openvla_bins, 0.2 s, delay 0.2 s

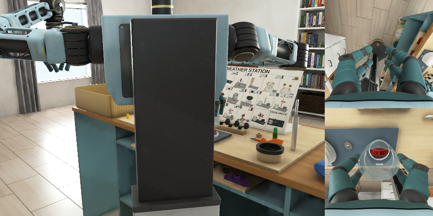R 197 9 1223, 2 97 24, 68 16 -71, 74, tips 19 -46 131, 19 45 132, -19 44 132, -19 -44 132. L -389 -152 1096, 2 97 24, 58 -21 79, 27, tips 19 22 131, 19 -21 131, -19 -22 131, -19 22 131. Base. Camera 1292, -2 -97 -23

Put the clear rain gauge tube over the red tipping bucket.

128 136 130 127 128 128 135 128 128 128 128 128 128 128 128 128 128 128 128 128 128 128 128 128 128 63 128 128 128 128 128 128 128 128 128 128 128 128 128 128 128
